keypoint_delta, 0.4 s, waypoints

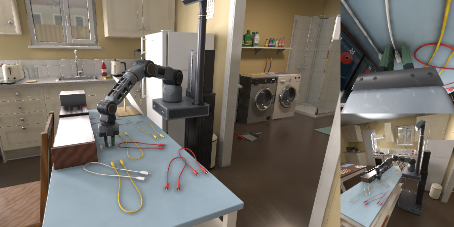R -307 457 1011, 0 100 0, 93 0 38, 22. Base. Camera 472, 0 28 96, 100 -1 0

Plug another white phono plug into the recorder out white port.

R500506500
